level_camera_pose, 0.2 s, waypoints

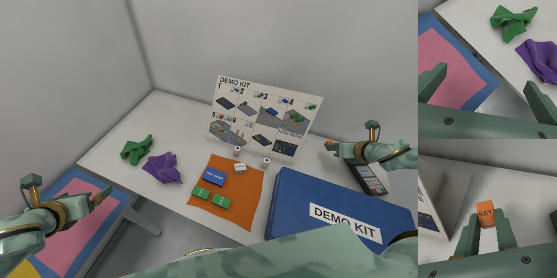R 486 522 377, -2 74 67, 100 -2 5, 21. L -355 471 171, -14 74 65, 98 2 19, 110. Base. Head -12 52. Camera 649, 0 78 62, 100 0 0
R622631344498574567600498505021 L411618293486574565598502519110 B500500500 E500500

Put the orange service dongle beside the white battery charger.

R619628339497574567600500505018 L411617293486574566598501519110 E502500
